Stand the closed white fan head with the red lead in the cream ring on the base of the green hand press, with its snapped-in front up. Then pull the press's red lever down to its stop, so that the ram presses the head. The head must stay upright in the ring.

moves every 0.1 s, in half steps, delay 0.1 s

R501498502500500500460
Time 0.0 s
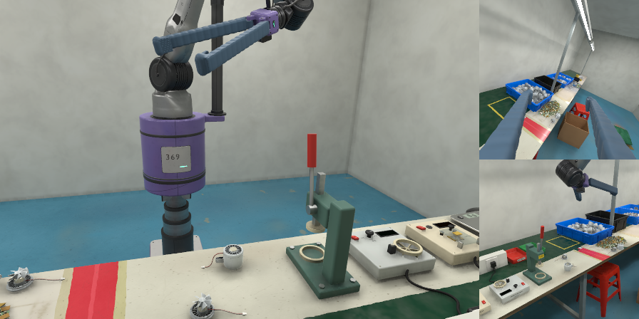C517 R461493445423534446438481576190e480382549

R508508499501500497460
R518526497504498494460
R530542495507498491460
R537552497508498486460
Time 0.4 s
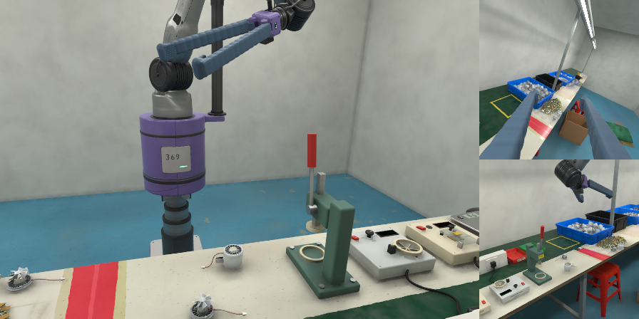C517 R464497444425538446437481575143e481383548

R545564494509496484460
R551574494512494481479
R557582492513494478500
R559584491513496478500
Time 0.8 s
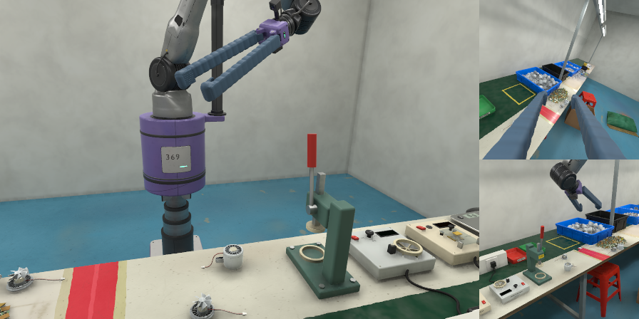C517 R474513442431550448433483572088e485385545

R558586489513494478500
R556588490514494475500
R554586490514494475500
R553586489512494476500
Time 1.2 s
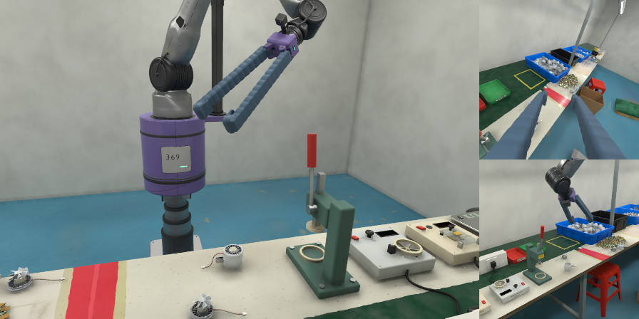C517 R488535440442566452428486569088e490390539

R553588489512494476500
R552588489514494475500
R549588488514494475500
R548590486512494476500
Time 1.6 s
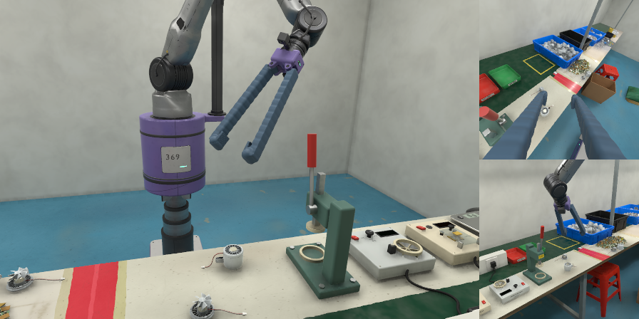C517 R500555437454578458425491565088e492395531

R544592486512494476500
R539592485512494476500
R530588482511494479500
R522582483509494479500
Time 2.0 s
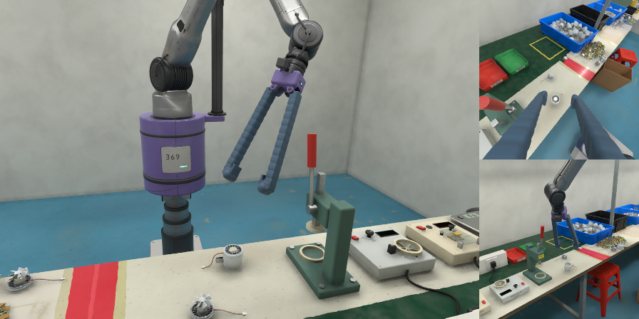C517 R509576433467587464422496562088e494402521

R511566485508494482500
R500544489506496487500
R497522493
R497506499
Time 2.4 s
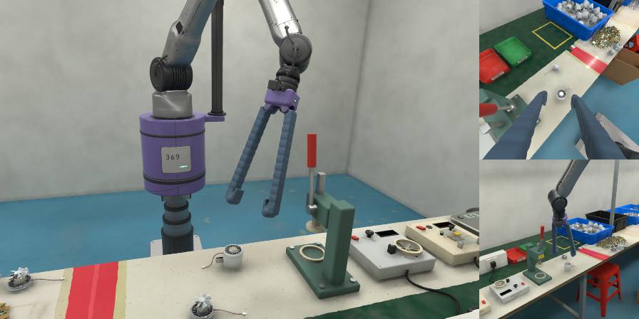C517 R510587430475591468420500560088e493405514

hold
hold
hold
hold
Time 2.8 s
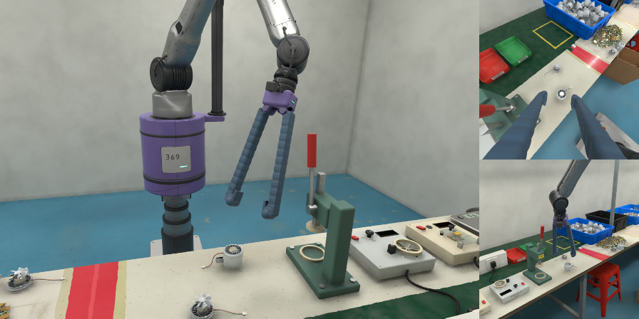C517 R510587430475591467420500560088e493405514

hold
R499496503
hold
R499496503
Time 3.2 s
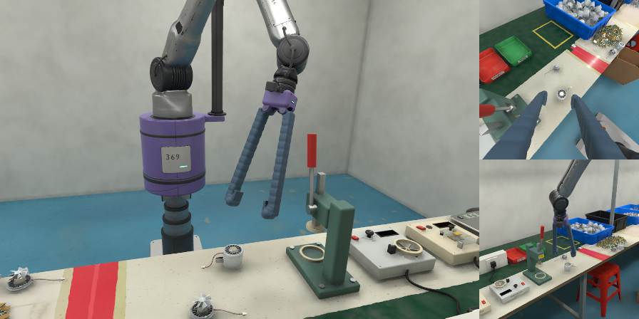C517 R510587430476591467420500560088e492405514

hold
hold
R496510500
R490526497500502500500
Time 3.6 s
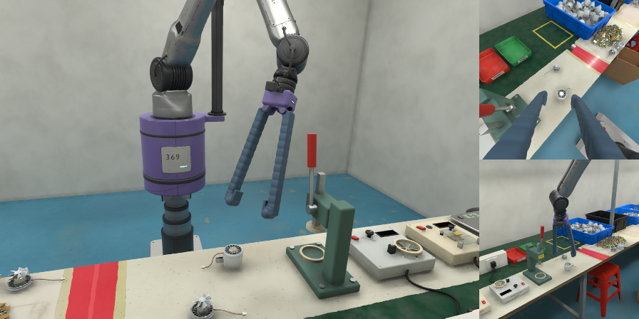C517 R510587430476591467420500560088e492405515

R482546492
R476558488500502500500
R474568486
R475570484499502498500
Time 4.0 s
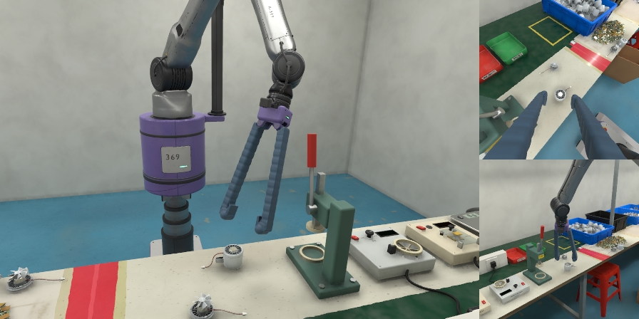C517 R506599428475591468421500561088e494411509

R477566483
R481556484
R488542485
R490528491
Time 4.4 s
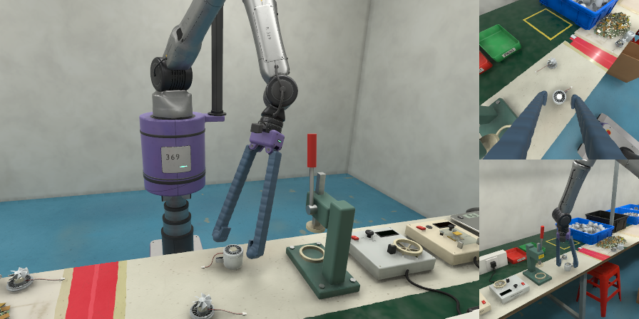C517 R501614423475592469422500562088e497422498

R495512498
R500500500
hold
hold
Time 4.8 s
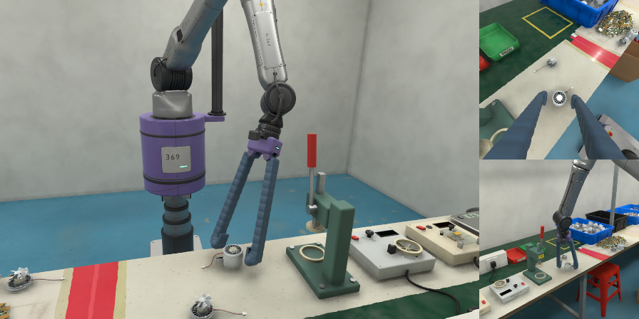C517 R500616423475591468422500562088e497424496

R500496500500500500460
R498496501500500500460
R499496503500500500460
R501496502498500501460
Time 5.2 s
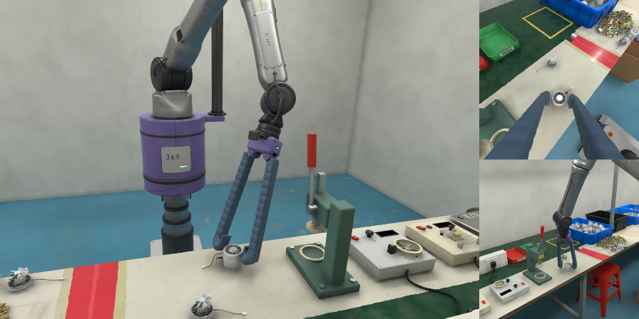C517 R500616423475592468422500562056e497424496

R501496502498500501490
R499498503500500500490
R498494501500500500490
R500480500
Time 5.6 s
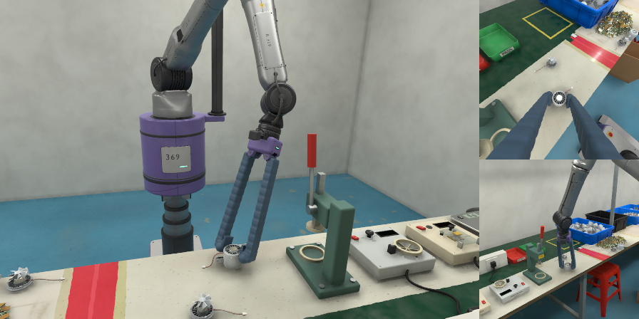C517 R500616423475591468422500562051e497424497

R501464502
R507442508500498500500
R519430516502492499500
R541436536503482501500
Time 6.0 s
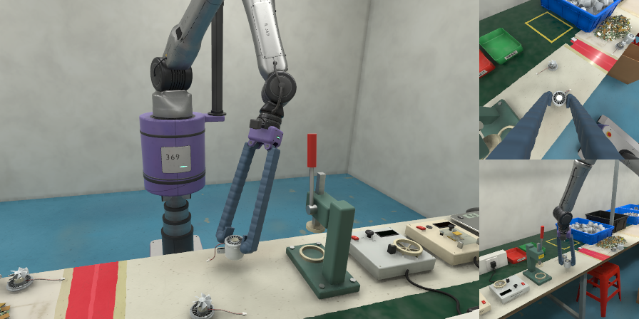C517 R502607423476591467420501561051e495419500

R560456552501474502500
R574480560500468500500
R580496564502466499500
R582502559502466499500
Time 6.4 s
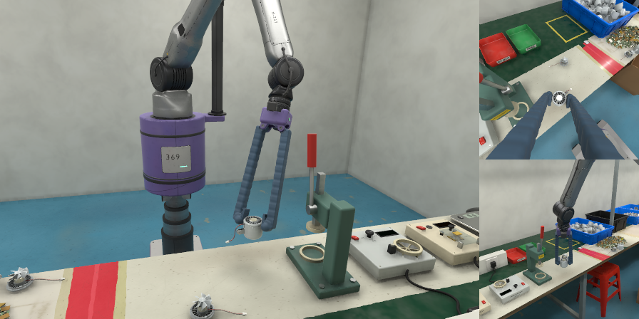C517 R518600437483591462408500540051e499409515

R584504554502466499500
R583504546504464499500
R584502537503464497500
R581502527503468497500
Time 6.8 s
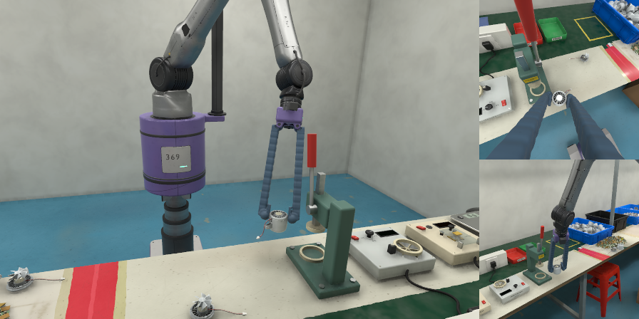C517 R534601446492591459402499517051e505409521

R572502520501470497500
R555500511501478497500
R536498506500486496500
R518496504501492497500
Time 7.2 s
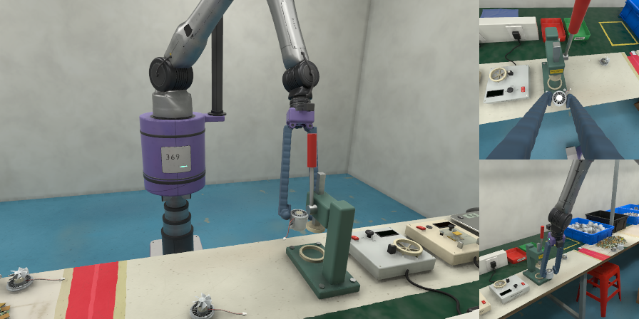C517 R548602450500591459400499499051e509410524

hold
hold
hold
hold
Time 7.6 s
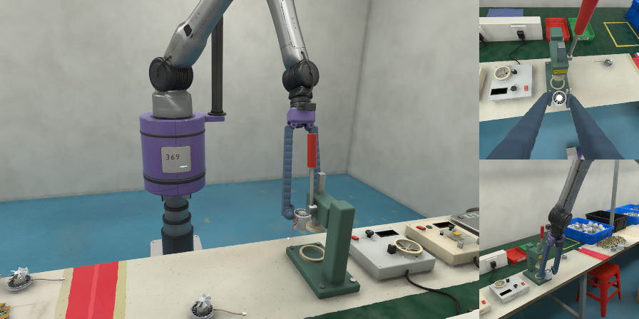C517 R550602450502591459400500496051e509410524

hold
R502500489
R507506472
R512510451
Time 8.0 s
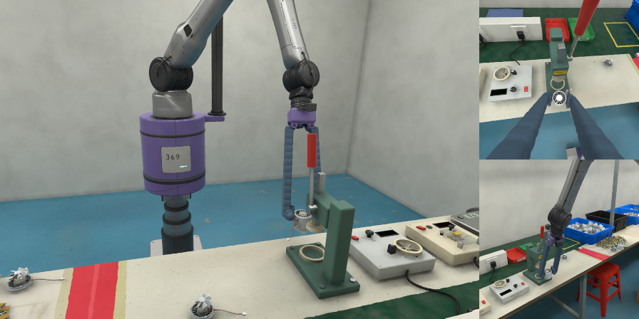C517 R550602448501591459400500496051e509410524

R513512438
R513510433
R513506438
R511504449
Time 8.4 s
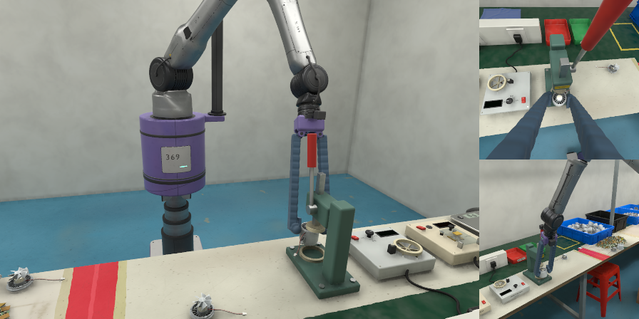C517 R553606433501592461400499497051e509418514

R508506465
R504510482
R500510496
R501510502
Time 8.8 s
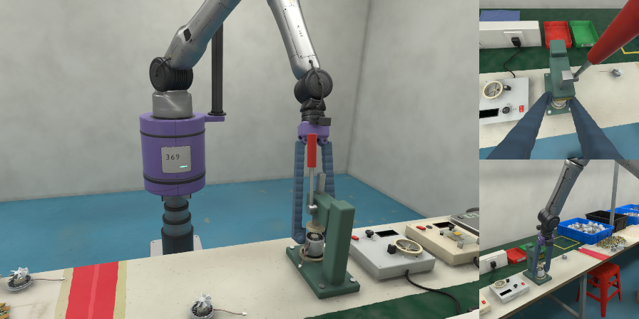C517 R554609428502591460400500496051e510421511

R501512504
hold
hold
hold
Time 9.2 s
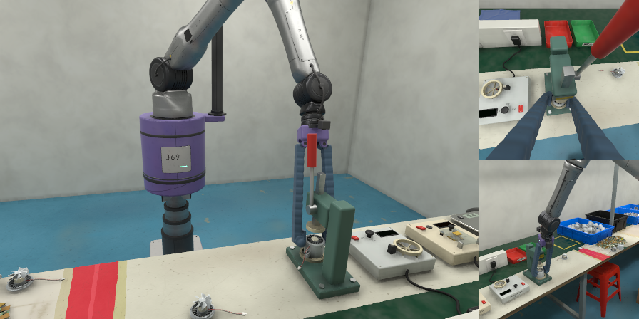C517 R555611428501591459400500496051e511422511

R498498501
R498498501500500500522
hold
hold
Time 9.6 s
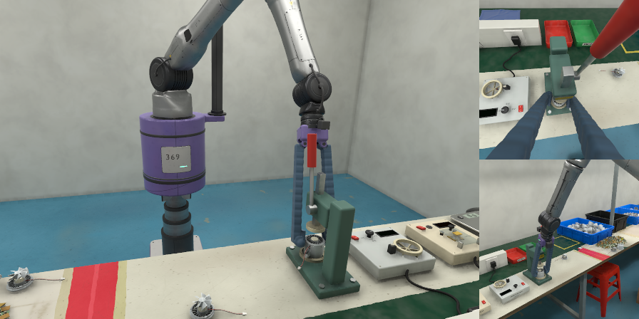C517 R554611428502591459400500496063e511422511

hold
R501494502
R500486513
R498474529
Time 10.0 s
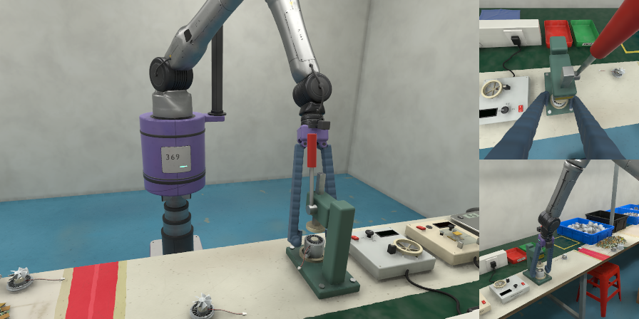C517 R554610428501591459400500496073e511422511

R496456546
R498440556
R492424559502498499500
R485410551503494501500
